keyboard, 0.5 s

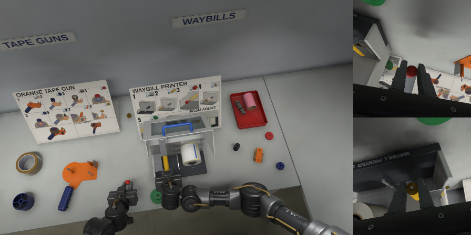R -67 1224 306, -11 74 66, -99 -1 -16, 20. L -234 1176 238, 2 71 71, -99 9 -6, 20. Camera 1293, -2 90 43, 100 2 0

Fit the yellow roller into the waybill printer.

R> z15 L> x20
